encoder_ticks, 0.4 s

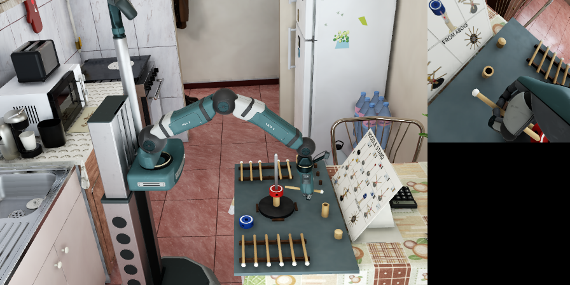R joints 2 56 73 51 91, 677 14 93, 3 60 -80, -5 -80 -60, 0, tips 19 35 107, 19 54 107, 7 46 61. Torso joints 637. Base. Camera 531 -1474 1192, -13 86 -50, 99 11 -8
2068,2682,2882,2628,3088,0,19,35,107,19,54,107,7,46,61,637,0,0,2048

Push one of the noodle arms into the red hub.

2070,2695,2878,2619,3087,0,19,44,104,22,42,97,7,46,62,637,0,0,2048
